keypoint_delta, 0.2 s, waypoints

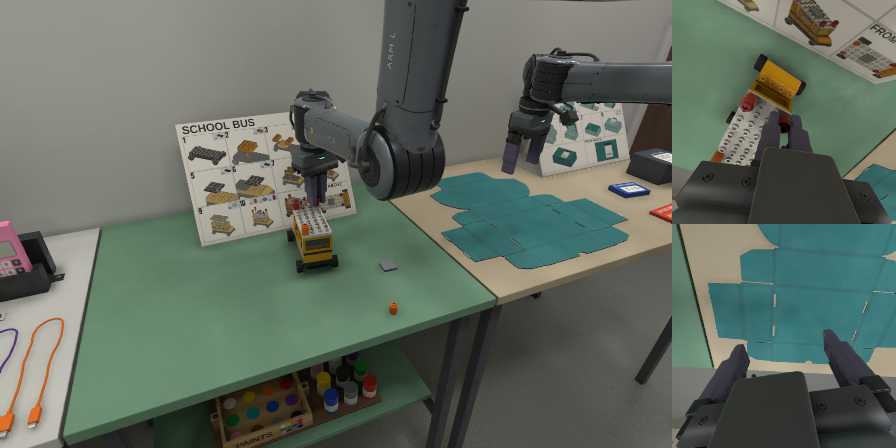R 444 367 895, 0 100 0, 80 0 60, 94. L -47 426 829, 0 100 1, 80 0 60, 14. Base. Camera 1332, 0 51 86, 100 0 0

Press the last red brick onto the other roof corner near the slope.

R500500500 L500504499496500494507500503
